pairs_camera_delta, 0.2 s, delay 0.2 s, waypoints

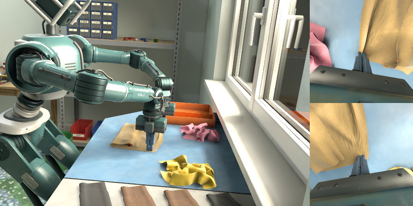R -19 171 1167, -5 96 28, 98 11 -19, 1. L 27 117 1365, -6 96 27, -99 -9 12, 2. Base. Camera 1242, 6 -96 -28

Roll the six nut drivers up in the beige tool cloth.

R: position x=-3 y=-15 z=-4 rotation rx=+0.3 ry=-0.5 rz=+0.0 grip=-1 | L: position x=-5 y=-18 z=-5 rotation rx=-0.1 ry=-0.6 rz=+0.0 grip=-2 | base forward=+1 left=+0 turn_left=+0.0
